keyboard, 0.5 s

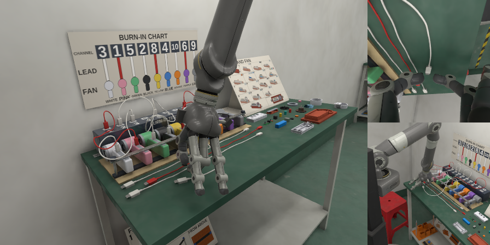R -13 300 498, -31 94 -12, 40 2 -92, 18, tips 0 -22 157, 30 124 157, 0 20 160, -30 123 159. Base. Camera 341, -2 33 94, 100 7 0

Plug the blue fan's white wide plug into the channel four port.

> f5 s2 k1 e1 z2 ring 0 -2 1
